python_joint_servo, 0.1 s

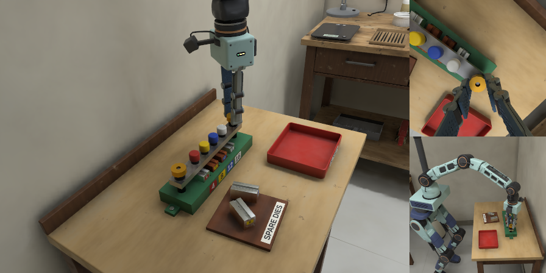R joints -3 59 -21 57 19 67 92, 680 -78 97, 0 0 -100, 95 -32 0, 27. Torso joints 353. Base. Camera 200 350 465, 67 -48 -56, -62 -78 -7
arm.servo_j([-0.049, 1.033, -0.362, 0.993, 0.333, 1.169, 1.614])
arm.gripper.move(0.027)
torso.move(0.353)
base.move(0.000, 0.000, 0.000)

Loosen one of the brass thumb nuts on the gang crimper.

arm.servo_j([-0.003, 1.018, -0.259, 0.996, 0.237, 1.153, 1.134])
arm.gripper.move(0.000)
